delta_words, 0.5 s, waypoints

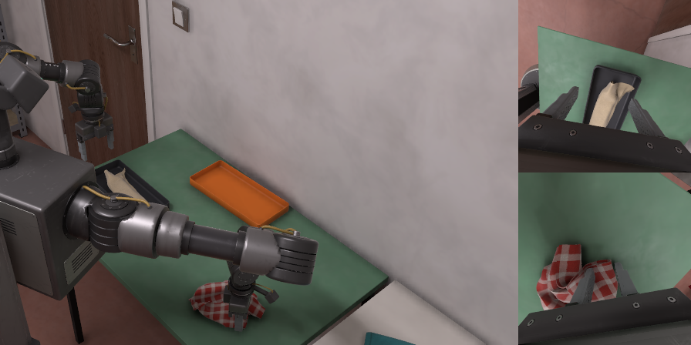R 14 1382 1132, 0 100 0, -15 0 -99, 37. L -467 1269 1717, 0 100 0, 72 0 69, 90. Base. Camera 2182, 3 61 79, 100 -5 0

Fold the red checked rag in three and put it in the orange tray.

R down 8 away 4 tipaway 0 close 28 L right 0 tipaway 0 B500500500
